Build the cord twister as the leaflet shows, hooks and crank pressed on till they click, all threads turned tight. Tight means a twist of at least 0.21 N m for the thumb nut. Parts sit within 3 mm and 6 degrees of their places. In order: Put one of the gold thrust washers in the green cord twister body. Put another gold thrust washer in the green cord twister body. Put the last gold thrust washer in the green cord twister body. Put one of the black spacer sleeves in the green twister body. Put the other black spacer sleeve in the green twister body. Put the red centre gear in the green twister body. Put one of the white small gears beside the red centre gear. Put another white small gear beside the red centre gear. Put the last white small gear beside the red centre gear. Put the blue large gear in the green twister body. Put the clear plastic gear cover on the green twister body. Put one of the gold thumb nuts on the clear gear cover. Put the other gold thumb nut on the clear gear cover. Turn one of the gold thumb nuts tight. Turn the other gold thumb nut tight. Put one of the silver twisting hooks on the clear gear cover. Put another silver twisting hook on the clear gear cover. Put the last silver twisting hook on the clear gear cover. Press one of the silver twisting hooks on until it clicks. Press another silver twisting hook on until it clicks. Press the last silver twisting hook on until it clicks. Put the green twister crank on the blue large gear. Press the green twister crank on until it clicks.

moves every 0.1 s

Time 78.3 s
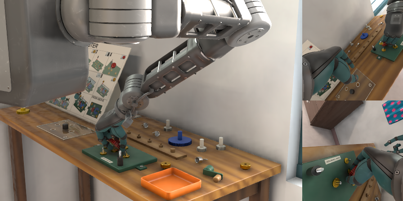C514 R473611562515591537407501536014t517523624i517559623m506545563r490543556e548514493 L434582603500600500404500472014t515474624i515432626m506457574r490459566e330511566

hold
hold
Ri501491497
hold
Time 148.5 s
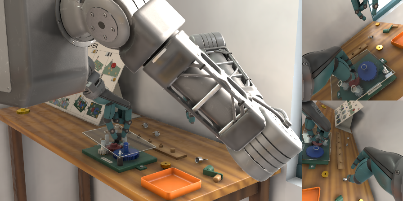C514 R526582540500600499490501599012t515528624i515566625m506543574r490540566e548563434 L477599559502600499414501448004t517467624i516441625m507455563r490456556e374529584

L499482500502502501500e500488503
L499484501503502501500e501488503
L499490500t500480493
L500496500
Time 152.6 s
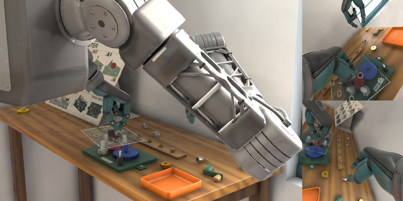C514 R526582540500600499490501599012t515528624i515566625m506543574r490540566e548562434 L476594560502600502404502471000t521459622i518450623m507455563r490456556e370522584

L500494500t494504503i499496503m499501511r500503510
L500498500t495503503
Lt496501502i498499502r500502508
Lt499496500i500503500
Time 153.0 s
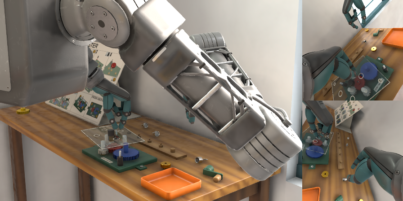C514 R526582540500600499490501599012t515528624i515566625m506543574r490540566e548563434 L476593560502600501404502471000t516461624i516446626m506456574r490460566e370522585

Lt499495500
Lt500492498i501508497m500500499r500500499
Lt501491497i502510497m500500497r500500497
L499500501500501500500t500496498i501505498
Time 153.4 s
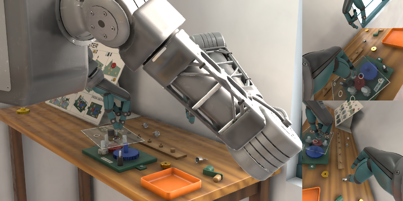C514 R526582540500600499490501599012t515528624i515566625m506543574r490540566e548563434 L476593560502600501404502471000t515459624i517448626m506456572r490460564e370522584

L493498509500504500500t500501500i500500499m500500499r500500499
L487496517500507500500t500511500i498486501m500500502r500500502
L484498521500509499500t500515500i498483501m500500503r500500503
L485502519500508499500t500514499i498480500
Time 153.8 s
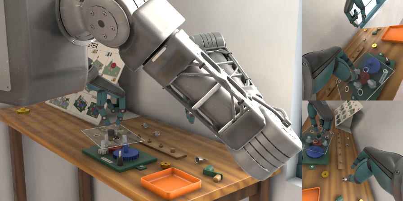C514 R526582540500600499490501599012t515528624i515566625m506543574r490540566e548563434 L471592566503600501402503480010t515471625i516437626m506456574r490460565e364518584

L492503511500505499500t500509500i499490499
L497502504
Lt500501500
hold
L500501499
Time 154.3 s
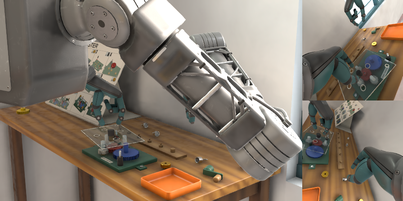C514 R526582540500600499490501599012t515528624i515566625m506543574r490540566e548563434 L470593568503600501401504483019t515477624i515430625m506456574r490460566e360517583

L500507497499500501500
L501513494t500496500i500505500
L501515495
L500513496500501500500t500496500i500505500
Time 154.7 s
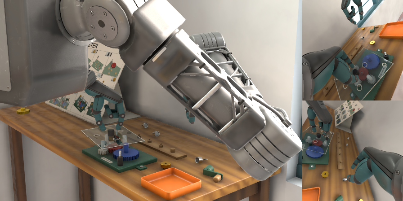C514 R526582540500600499490501599012t515528624i515566625m506543574r490540566e548563434 L470596567502600500401502483016t515475624i515432626m506456574r490460566e362520583

L500508499t500496500i500505500
Li500505500
Lt500497500i501505500
Lt500497500i500501500
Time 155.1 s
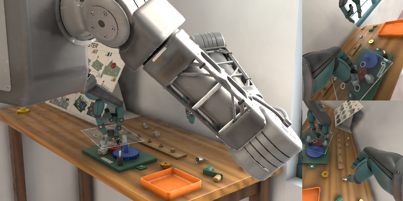C514 R526582540500600499490501599012t515528624i515566625m506543574r490540566e548563434 L470599566502600500401503484008t515470624i515438626m506456574r490460566e362521583

Lt500499500
Lt500494498i501509497m500500499r500500499
Lt501489497i502515495m500500497r500500497
Lt501492498i502511497
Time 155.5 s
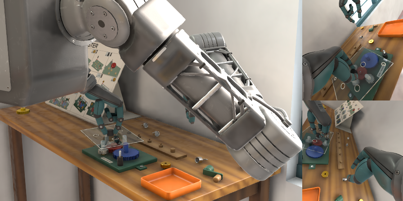C514 R526582540500600499490501599012t515528624i515566625m506543574r490540566e548563434 L470599566502600500401502484006t515469624i516440625m506456572r490460564e362521583

Lt501491497m500500497r500500497
L500498500t501490497i502510497m500500497r500500497
L501491498500498500500m500500497
L504483496500496501500t500489497i501511496m500500497r500500497e505494502
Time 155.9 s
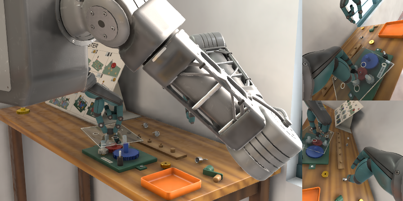C514 R526582540500600499490501599012t515528624i515566625m506543574r490540566e548563434 L470597566502600500402502482006t516469624i516440625m506456569r490460561e362520583

L510484491500491502500t501489497m500500497e514499504
L514490487500486502500t501488497i501513496m500500497r500499497e522505505
L514496485500486502500t502485496i502514495m500500497
L511497489500489501500t502483495i503516494m500500497r500499498
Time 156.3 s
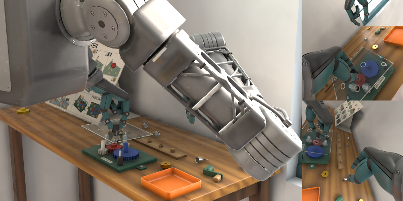C514 R526582540500600499490501599012t515528624i515566625m506543574r490540566e548563434 L475593561499600500406499466006t515469624i516441625m506456565r490459557e369521584

L506499495501494501500t502481494i503518493r500499498
Lt502480493i504520492m500499498
L500500499500500500500r500499499
hold
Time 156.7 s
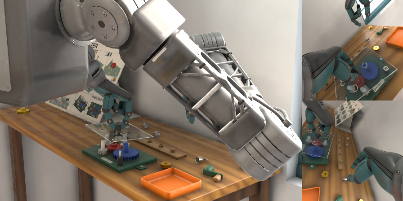C514 R526582540500600499490501599012t515528624i515566625m506543574r490540566e548563434 L476593560499600501407499463005t514468624i520441626m506455563r490457556e372523585

L500500500
L500502500500499499500
L500504500500497498500t506481493i499520491
L499505499500496498500
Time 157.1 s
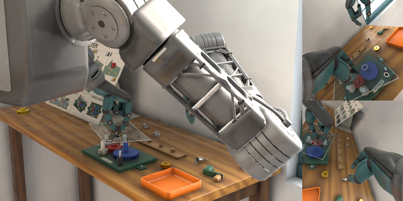C514 R526582540500600499490501599012t515528624i515566625m506543574r490540566e548563434 L476594560501600501408501460005t513468624i516441625m506455563r490457556e372524584

L499504500500497498500t508481493
L500502500500498499500i504519492
L500501500
Lt500480493
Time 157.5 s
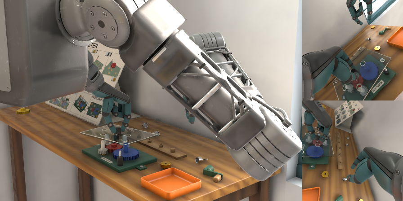C514 R526582540500600499490501599012t515528624i515566625m506543574r490540566e548563434 L476595560502600501409502458006t519468624i518441626m506455563r490457556e371525584

hold
hold
L500499500501502500500
L500499500502504500500
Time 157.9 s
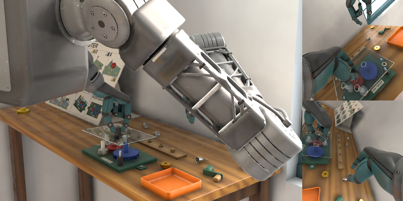C514 R526582540500600499490501599012t515528624i515566625m506543574r490540566e548563434 L476595560502600502409502460005t517468624i519441626m506455563r490457556e371525584

L500499501502505500500
L500500501502505501500
L500500501502505501500t503481493i500520491
L500500500502505500500
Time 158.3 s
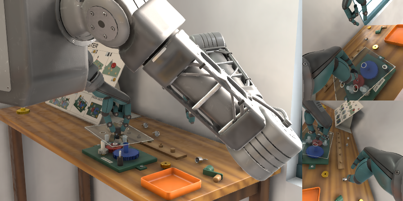C514 R526582540500600499490501599012t515528624i515566625m506543574r490540566e548563434 L476595560501600505406503466005t516468624i515441625m506455563r490457556e371524584

L500500500502505500500
L500499500502505500500
L500499500
hold
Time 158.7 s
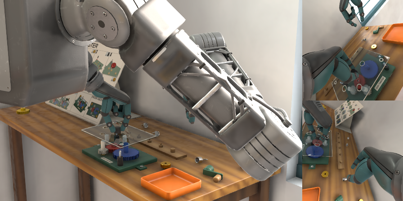C514 R526582540500600499490501599012t515528624i515566625m506543574r490540566e548563434 L476595560502600507404503471006t518468624i516441625m506455563r490457556e371524584

hold
L500500500499501501500
L501500500498503501500
L501500500497504501500
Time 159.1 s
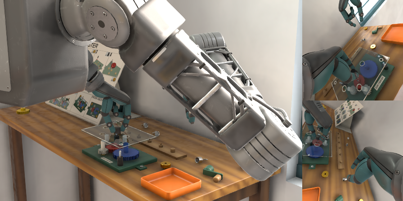C514 R526582540500600499490501599012t515528624i515566625m506543574r490540566e548563434 L476595560501600505403502474006t518468624i516441625m506455563r490457556e371523584

L500500500497503501500
Lt500480493i504519492
L500499500499501500500
hold
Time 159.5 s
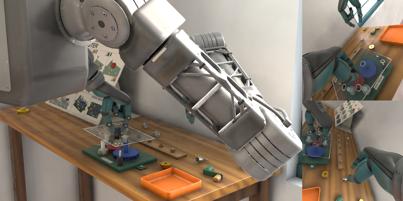C514 R526582540500600499490501599012t515528624i515566625m506543574r490540566e548563434 L476595560500600502403501476005t518468624i518441625m506455563r490457556e371522585

hold
L500501500501498500500
L500502499501497499500
L500503499501496499500
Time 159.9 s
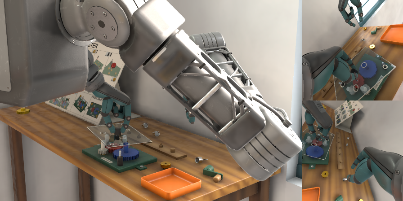C514 R526582540500600499490501599012t515528624i515566625m506543574r490540566e548563434 L476596560501600503404502474005t516468624i519441625m506455563r490457556e371523584

L500503500501497499500
L500502500501497500500
L500502500501496500500t505481494i501520492e503502500
L501502499501496499500e503502500
